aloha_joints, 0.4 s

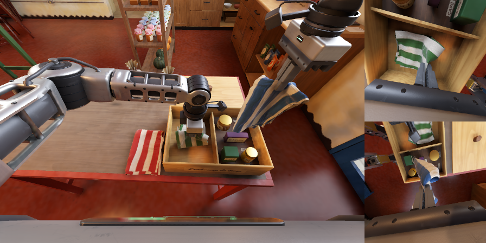R joints 124 58 -112 114 109 -89 -38, 390 -247 1118, 0 0 -100, 100 0 0, 3. L joints 76 8 -97 93 75 -82 -5, 374 -38 901, 0 0 -100, -100 3 0, 4. Torso joints 477. Base. Head 0 54. Camera 113 0 1340, 58 0 -81, 0 -100 0
[1.325, 0.143, -1.695, 1.624, 1.314, -1.428, -0.091, 0.04, 2.167, 1.009, -1.963, 1.986, 1.900, -1.559, -0.661, 0.03, 0.477, 0.000, 0.000, 0.000, 0.000, 0.948]

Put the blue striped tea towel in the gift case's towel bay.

[1.272, 0.142, -1.761, 1.656, 1.249, -1.375, -0.030, 0.06, 2.166, 1.010, -1.963, 1.987, 1.899, -1.559, -0.663, 0.01, 0.478, 0.000, 0.000, 0.000, 0.001, 0.946]
